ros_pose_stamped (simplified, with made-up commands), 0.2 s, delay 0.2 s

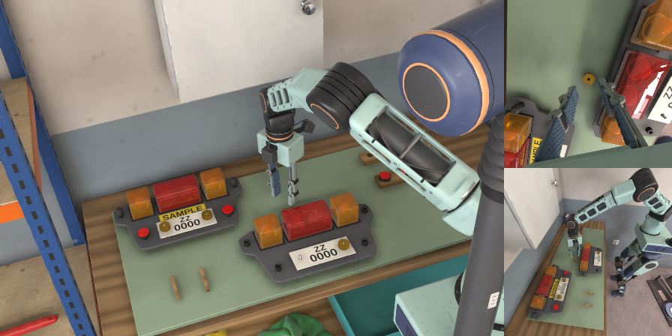R 582 213 90, 1 -1 -100, -86 -51 0, 40. Base. Camera -565 561 1187, 74 -18 -64, -30 -95 -8
pose: {position: {x: 0.5825, y: 0.2133, z: 0.0898}, orientation: {x: 0.869, y: -0.494, z: 0.003, w: 0.001}}
gripper: {position: 0.0402}
base: {forward: 0.0000, left: 0.0000, turn_left: 0.000}

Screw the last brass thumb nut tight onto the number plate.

pose: {position: {x: 0.5824, y: 0.2136, z: 0.0853}, orientation: {x: 0.873, y: -0.487, z: 0.004, w: -0.001}}
base: {forward: 0.0000, left: 0.0001, turn_left: 0.000}
